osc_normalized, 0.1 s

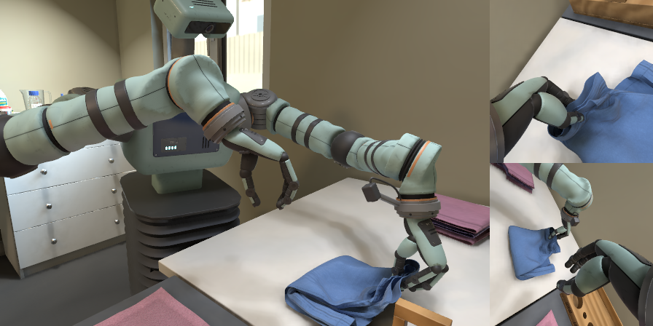R 577 -14 202, 6 7 -100, 64 76 9, 24, tips 13 21 104, 18 58 105, 3 58 105. L 670 191 54, -35 -14 -92, -92 -13 37, 0, tips 13 -28 105, 18 -42 105, 3 -41 106. Base. Camera 960 -251 366, -87 44 -23, 45 89 1

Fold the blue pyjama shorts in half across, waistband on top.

[0.000, 0.000, 0.000, 0.000, 0.000, 0.000, 0.39, 0.000, 0.000, 0.000, 0.000, 0.000, 0.000, 0.000, 0.000, 0.000, 0.000, 0.000, 0.000, 0.000, 0.000, 0.000, 1.00, 0.000, 0.000, 0.000, 0.000, 0.000, 0.000, 0.000, 0.000, 0.000, 0.000, 0.000, 0.000]
